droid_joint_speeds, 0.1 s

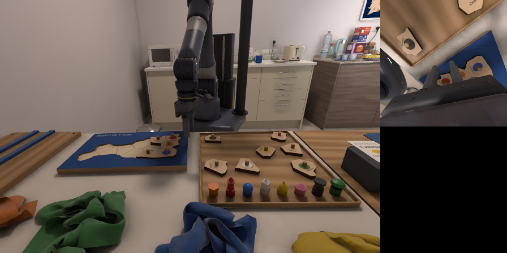R joints -13 20 108 0 52 -84, 395 79 874, 0 -1 -100, 99 13 0, 30. Torso joints 421. Base. Camera 944 394 1170, -80 -45 -40, -47 88 -4

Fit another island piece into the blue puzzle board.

[-0.69, 0.05, -0.07, 0.01, 0.02, 0.68, 0.72, 0.000, 0.000, 0.000, 0.00]
